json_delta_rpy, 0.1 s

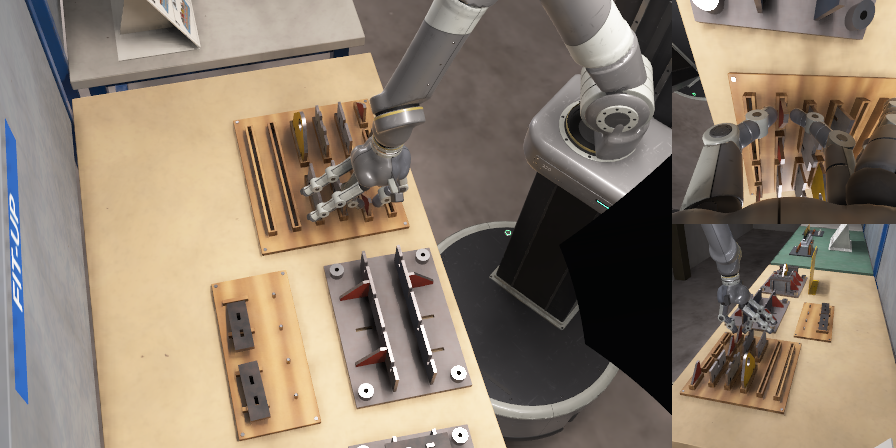R 354 -293 56, 10 -7 -99, 81 -58 12, 16, tips 0 -21 176, 30 125 157, 0 18 178, -30 125 157. Base. Camera 1134 242 1477, -41 -33 -85, -66 75 3

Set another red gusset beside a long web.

{"arm": {"position": {"x": -0.2, "y": -0.2, "z": -1.2}, "rotation": {"roll": 0.0, "pitch": 0.0, "yaw": -0.5}, "grip": 0.06, "thumb": {"thumb_x": 0.0, "thumb_y": 5.3, "thumb_z": 0.0}, "middle": {"middle_x": 0.0, "middle_y": -4.5, "middle_z": 0.0}}}
